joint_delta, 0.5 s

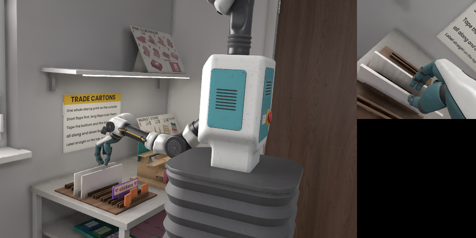R joints 37 3 66 -2 -67 7, 639 -270 145, -1 0 -100, 99 -14 -1, 14, tips 15 32 124, 24 61 125, 7 62 125, -10 40 66, -22 39 59. Torso joints 451. Base. Camera -242 906 575, 40 -90 -15, -91 -41 6

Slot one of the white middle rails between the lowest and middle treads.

R494498487494527508501t500500500i499500500m500500499r500500500l500500500 B500500500
